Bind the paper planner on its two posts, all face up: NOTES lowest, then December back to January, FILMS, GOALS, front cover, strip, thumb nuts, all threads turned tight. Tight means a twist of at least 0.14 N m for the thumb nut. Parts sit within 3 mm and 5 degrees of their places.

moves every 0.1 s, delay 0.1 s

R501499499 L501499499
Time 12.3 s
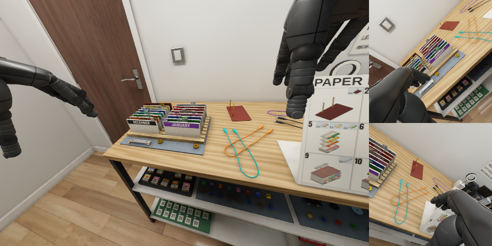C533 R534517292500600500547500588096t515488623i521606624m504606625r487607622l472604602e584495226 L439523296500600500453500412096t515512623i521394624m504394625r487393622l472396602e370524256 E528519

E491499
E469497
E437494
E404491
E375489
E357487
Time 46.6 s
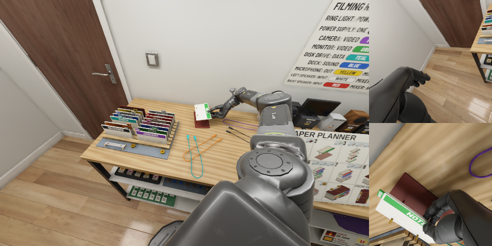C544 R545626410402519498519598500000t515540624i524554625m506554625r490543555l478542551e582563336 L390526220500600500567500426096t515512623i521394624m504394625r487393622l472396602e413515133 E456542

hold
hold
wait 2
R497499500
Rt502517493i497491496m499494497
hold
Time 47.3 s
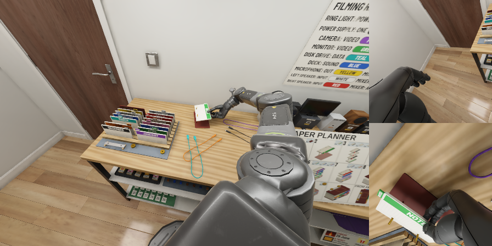C544 R545626410402519498519598500000t515540624i524554625m506554625r490543555l478542551e582563336 L390526220500600500567500426096t515512623i521394624m504394625r487393622l472396602e413515133 E456542

R498499500
hold
hold
R498505500501500497500
R498511500501500494500
R497516500500500492500
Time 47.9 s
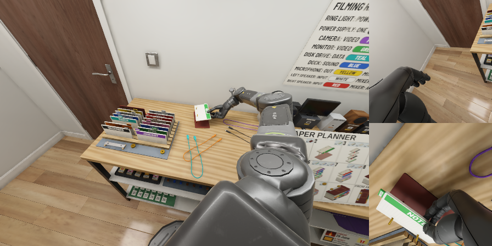C544 R544627410402522498522598501000t515540624i523554625m506554625r490543555l478542551e582563336 L390526220500600500567500426096t515512623i521394624m504394625r487393622l472396602e413515133 E456542

R497519500499501490500
R493518497499503491500
R489515493500505492500
R484508486500508495500
R480502481500510498500
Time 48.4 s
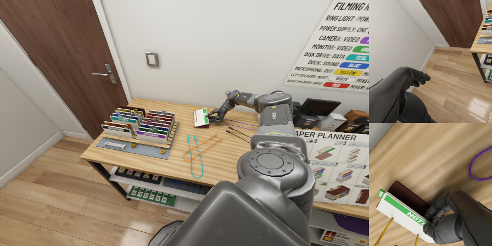C544 R542637408407535503535593498000t515540624i523554625m506554625r490543555l478542551e585561334 L390526220500600500567500426096t515512623i521394624m504394625r487393622l472396602e414515133 E456542

R477500478500511500500
R476500478500512500500
R477500479500512500500
R478500480500511500500
R483500485500508500500
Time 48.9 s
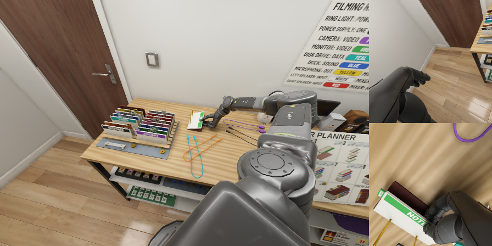C544 R531637399409536522535593491000t515540624i523554625m506554625r490543555l478542551e593556328 L390526220500600500567500426096t515512623i521394624m504394625r487393622l472396602e413515133 E456542

R487500490499505501500
R493500495
R497500498500501500500
hold
hold
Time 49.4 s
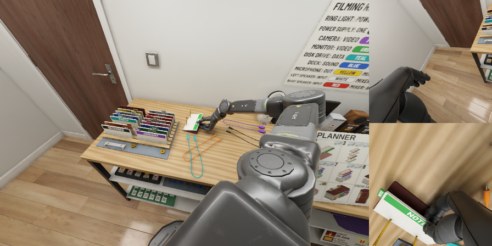C544 R527637395411536528534593489000t515540624i523554625m506554625r490543555l478542551e594555327 L390526220500600500567500426096t515512623i521394624m504394625r487393622l472396602e413515133 E456542

hold
Rt501509497i499495498m500497498
Rt499500500i500499500m500499500
Rt500499500i500501500m500501500
Rt500499500i500502500m500502500
Rt500499500i500503500m500503500
Rt500498500i500503500m500504500
Rt500498499i500501500m500504500
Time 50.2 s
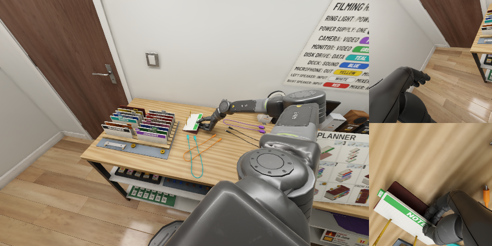C544 R527637395411536528534593489004t514537625i524557625m506555625r490543555l478542551e595555327 L390526220500600500567500426096t515512623i521394624m504394625r487393622l472396602e414515133 E456542

Rm500505500
hold
Rm500506501
Rt500500501m500507502
hold
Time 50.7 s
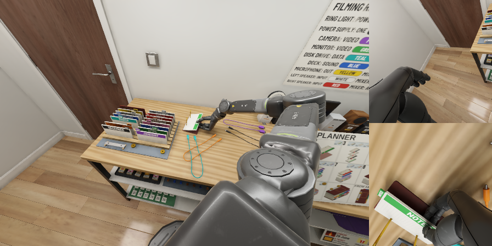C544 R527636396411536528535593489006t514535624i524557625m506556624r490543555l478542551e595555327 L390526220500600500567500426096t515512623i521394624m504394625r487393622l472396602e414515134 E456542

R504501499m499507502
R511500496m499507502
R518497493500499500500
R519492491501498499500m500506502
R509479491504493498500
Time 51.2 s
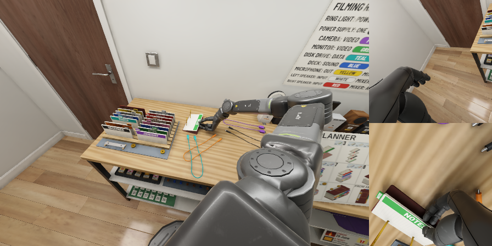C544 R533635393411537527535593489009t514536625i524557625m505562626r490543555l478542551e598553323 L390526220500600500567500426096t515512623i521394624m504394625r487393622l472396602e414515133 E456542

R491462491507487495500m501498500r500498502l500499502
R477449491510482492500t501499500i500501500m501496499r500499504e510496489
R470443490512480490500m501496499r500498507l501498506
R468445490513478489500l501499503
R466455488514476488500r500499503l501498504
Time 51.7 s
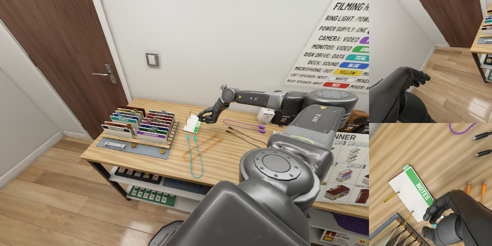C544 R523612387412547507547586517009t515535625i524558625m506559625r490541562l478540556e601550319 L390526220500600500567500426096t515512623i521394624m504394625r487393622l472396602e414515134 E456542

R464465488514475489500i500501500r500500502l501499503
R464474487514475489500r500500502
R463480487514475489500r500500502l500500502
R463485486514475488500r500500502
R463488486514475488500l500500501
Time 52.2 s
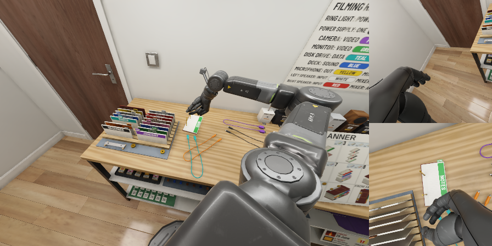C544 R506599380426566485547566558010t515535625i524559625m506559625r490541565l479539559e594552327 L390526220500600500567500426096t515512623i521394624m504394625r487393622l472396602e414515133 E456542

R462489486514475488500r500499501
R463489486514475489500
R462489485515475488500
R463489485515475488500
R463490485514475488500
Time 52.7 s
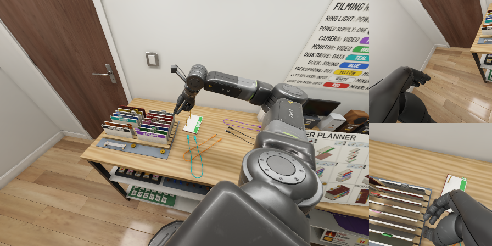C544 R488595372452585476525539589010t515535625i524559625m506559625r490540566l479539559e580556338 L390526220500600500567500426096t515512623i521394624m504394625r487393622l472396602e414515133 E456542

R463491484514475488500e464500519
R462490483514475488500e461496518
R462490483514475488500
R463490484514475489500
R464491484514475489500
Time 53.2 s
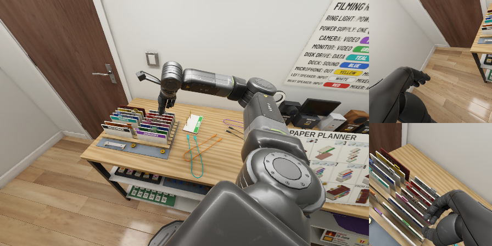C544 R471590364481597484488514598010t515535625i524559625m506559625r490540566l479539559e561554347 L390526220500600500567500426096t515512623i521394624m504394625r487393622l472396602e414515133 E456542

R464490483514475489500
R468492485513478490500
R476494489510484492500
R486496493506490495500
hold
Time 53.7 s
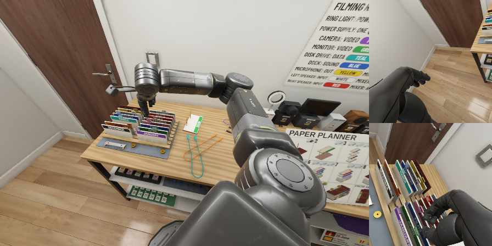C544 R458587358500600500457500591010t515535625i524559625m506559625r490540566l479539559e546552351 L390526220500600500567500426096t515512623i521394624m504394625r487393622l472396602e414515133 E456542

hold
hold
hold
hold
R500501501
R501501501
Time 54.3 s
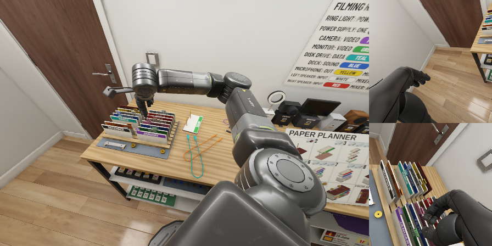C544 R458586358500600500457500590010t515535625i524559625m506559625r490540566l479539559e545552351 L390526220500600500567500426096t515512623i521394624m504394625r487393622l472396602e414515133 E456542

hold
hold
hold
B502502497
B507508487
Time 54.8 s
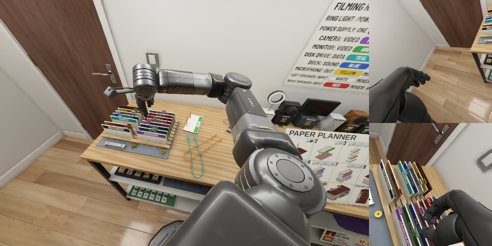C544 R458587358500600500457500590010t515535625i524559625m506559625r490540566l479539559e545552351 L390526220500600500567500426096t515512623i521394624m504394625r487393622l472396602e414515133 E456542

B515516472
B523524456
B531531444
B537536435
B541539428
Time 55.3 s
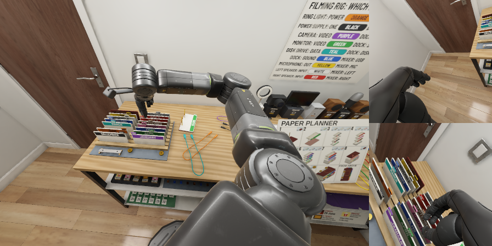C544 R457587359500600500457500590010t515535625i524559625m506559625r490540566l479539559e544552351 L390526220500600500567500426096t515512623i521394624m504394625r487393622l472396602e413515134 E456542

B542541425
B541540426
B540539428
B536535435
B529529446
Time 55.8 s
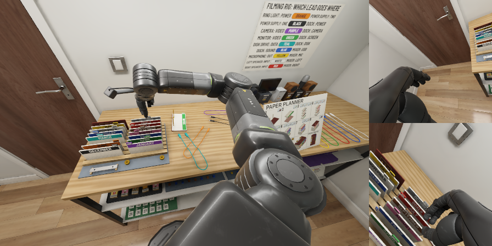C544 R458587358500600500457500590010t515535625i524559625m506559625r490540566l479539559e546552352 L390526220500600500567500426096t515512623i521394624m504394625r487393622l472396602e420515132 E456542

B523523458
B515516472
B507507488
hold
hold
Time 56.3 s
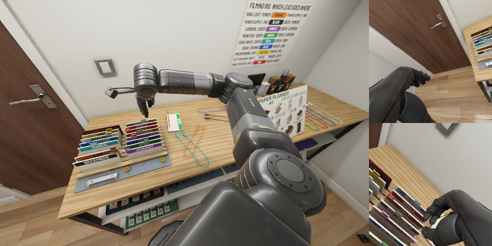C544 R459587358500600500457500590010t515535625i524559625m506559625r490540566l479539559e547552350 L391526220500600500567500426096t515512623i521394624m504394625r487393622l472396602e416514133 E456542

hold
hold
hold
hold
hold
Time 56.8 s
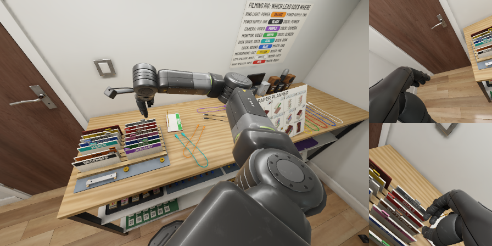C544 R458587358500600500457500590010t515535625i524559625m506559625r490540566l479539559e546552351 L390526220500600500567500426096t515512623i521394624m504394625r487393622l472396602e414515133 E456542

hold
E502500
E515502
E538505
E556507
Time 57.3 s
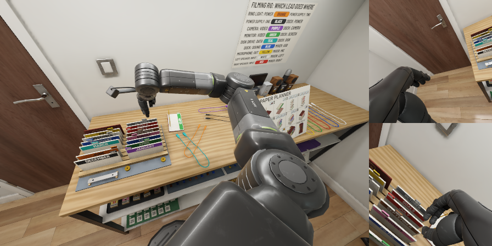C544 R465587360500600500462500592010t515535625i524559625m506559625r490540566l479539559e552552348 L390526226500600500563500423096t515512623i521394624m504394625r487393622l472396602e409514138 E459542

E555507
hold
hold
hold
hold
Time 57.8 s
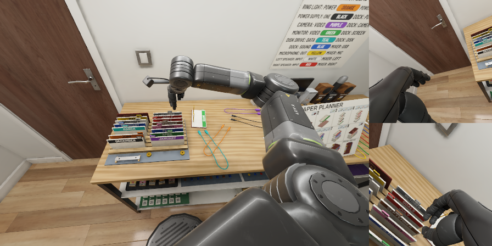C546 R490586365500600500480500598010t515535625i524559625m506559625r490540566l479539559e574551336 L391525247500600500548500412096t515512623i521394624m504394625r487393622l472396602e394514157 E470544

hold
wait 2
R491501497501501500500
R480503492502501500500
R464506485503502500500
R452508480504503501500
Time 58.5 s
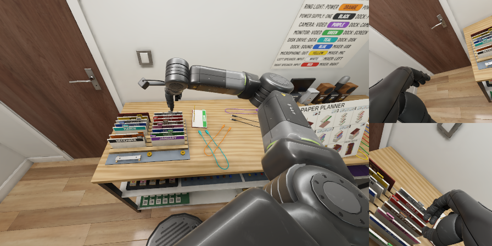C546 R483587362500600503482497598010t515535625i524559625m506559625r490540566l479539559e566552338 L391525247500600500548500412096t515512623i521394624m504394625r487393622l472396602e393514157 E470544

R440510475505504501500
R437511474506505501500
R436511473506505501500e425495497
R436511473506504501500e426483490
R439512474507504501500e429483484
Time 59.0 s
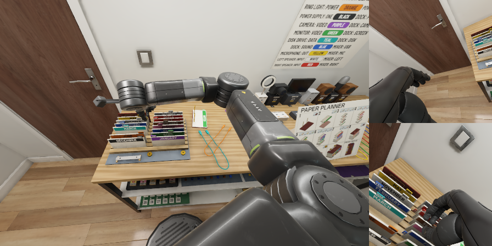C546 R455592351500599511489489599010t515535625i524559625m506559625r490540566l479539559e539552340 L391525247500600500548500412096t515512623i521394624m504394625r487393622l472396602e394514157 E470544

R446515477506504502500
R460520483504503502500
R474526489502502501500
R488529495
R497527499501500501500
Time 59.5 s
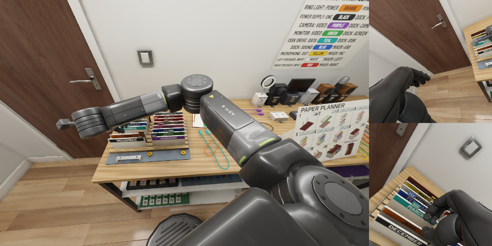C546 R432604342499598519494481598010t515535625i524559625m506559625r490540566l479539559e510553332 L392525247500600500548500412096t515512623i521394624m504394625r487393622l472396602e395513157 E470544

R501524500
R501519500
R501511500
R500503500
hold
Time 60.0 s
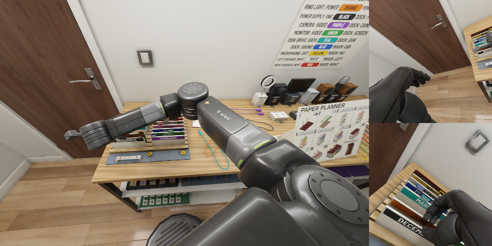C546 R432612342499598519494481598010t515535625i524559625m506559625r490540566l479539559e509557332 L392525247500600500548500412096t515512623i521394624m504394625r487393622l472396602e394514157 E470544

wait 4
R502499501
hold
hold
R501499500
hold
hold
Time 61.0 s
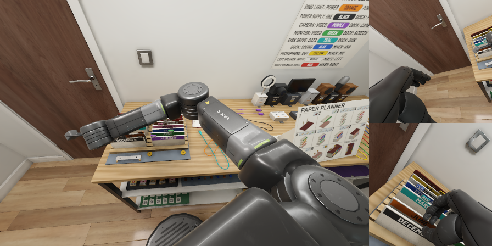C546 R432612342499598519494481598010t515535625i524559625m506559625r490540566l479539559e509557332 L392525247500600500548500412096t515512623i521394624m504394625r487393622l472396602e394514157 E470544

R500505500
R499511500
R499514500500499500500
R500512500
R501509501
R501507501
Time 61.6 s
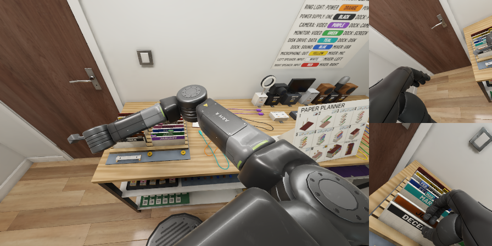C546 R432618342499598519493481598010t515535625i524559625m506559625r490540566l479539559e509560331 L392525247500600500548500412096t515512623i521394624m504394625r487393622l472396602e394514157 E470544

R501504501
hold
R501501500
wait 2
Rt500506500i500496500m500495500
hold
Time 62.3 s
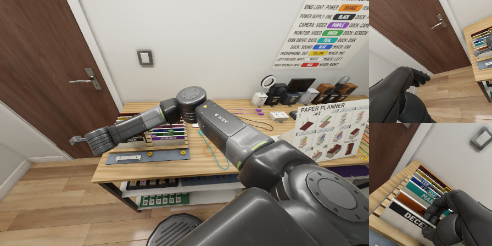C546 R431619342498598520493480598010t515535625i524559625m506559625r490540566l479539559e508560331 L392525247500600500548500412096t515512623i521394624m504394625r487393622l472396602e394514157 E470544

Ri500496500m500495500
Ri500496500
Rt500505499i500499500
Rt501511496i499497498m500496497r500500499l500500499
Rt502518493i498494497m499493496r500500497l501500497
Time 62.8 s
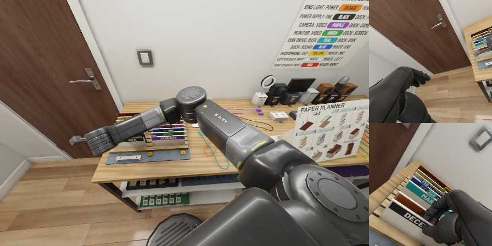C546 R431619342498598520493480598002t515539625i524555626m506555626r490540566l479539559e508560332 L392525247500600500548500412096t515512623i521394624m504394625r487393622l472396602e394514157 E470544

Rt502519493i498492497m499492496
Rt502517493m499491496r500500497
Rt502516494r500500497l501500497
hold
Rr500500497
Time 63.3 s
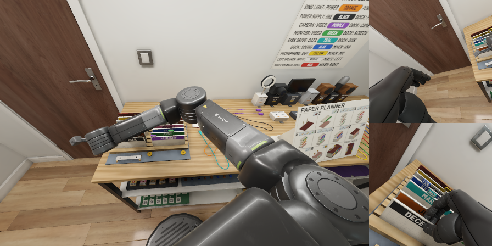C546 R431619342498598519493480598000t515541624i523556625m506555625r490540561l479539555e508560331 L392525247500600500548500412096t515512623i521394624m504394625r487393622l472396602e394514157 E470544

R501495501r500501497l500500498
R501485501
R501469501
R501454500r500501498l500501499
R501444500e503473502
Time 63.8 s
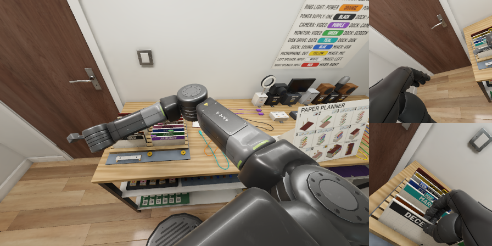C546 R432611342498598519493481598000t515541624i523555625m506555625r490541558l479539553e509554332 L392525247500600500548500412096t515512623i521394624m504394625r487393622l472396602e394513157 E470544

R501440500e501472500
R512447507496504503500m500492496r499501499l500501499e514469505
R532462517490509508500e537474514
R550476527485514513500
R559487532483517516500
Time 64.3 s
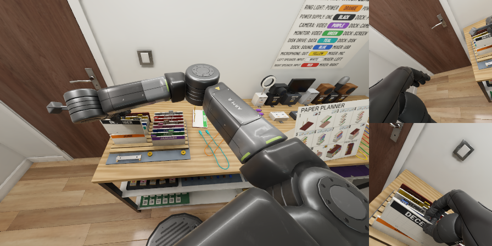C546 R440587346492599512503489599000t515541624i523555625m507555625r490542556l478541551e524542337 L392525247500600500548500412096t515512623i521394624m504394625r487393622l472396602e395513157 E470544

R563494534482518517500
R563496533482518518500
R562499532481519518500
R561502531481518517500
R562506532482518517500
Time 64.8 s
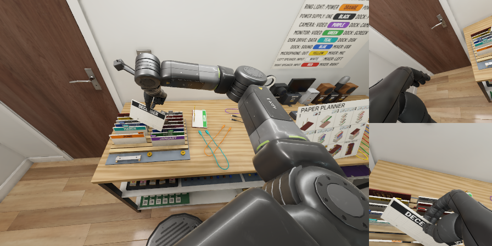C546 R469584361461591489532525592000t515541624i523555625m507555625r490542556l478541551e561550339 L391525247500600500548500412096t515512623i521394624m504394625r487393622l472396602e394514157 E470544

R563509532482518517500
R562513531482518517500
R562515531482518517500
R561517531482518517500
R562518531482518518500
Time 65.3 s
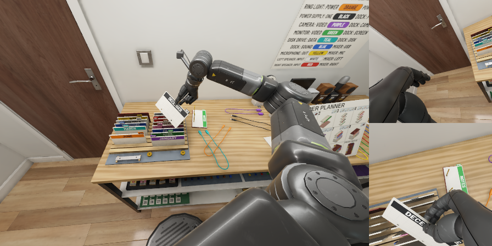C546 R499590376430569480543562565000t515541624i523555625m507555625r490542556l478541551e590557327 L391525247500600500548500412096t515512623i521394624m504394625r487393622l472396602e393514157 E470544

R561518530482518518500
R561519529482519517500
R557521528483518516500
R552526526484516515500
R546531523486514514500
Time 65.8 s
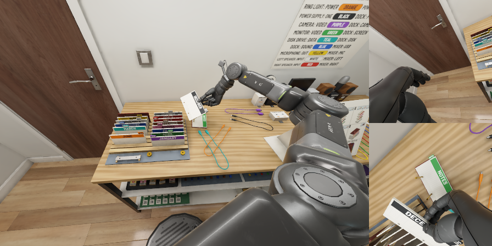C546 R529599390408539490534589529000t515541624i523555625m507554625r490542556l478541551e602560318 L391525247500600500548500412096t515512623i521394624m504394625r487393622l472396602e393514157 E470544

R541535520488513512500
R535537517489511510500
R531537515490510509500
R525533513492508508500
R518524509494506506500
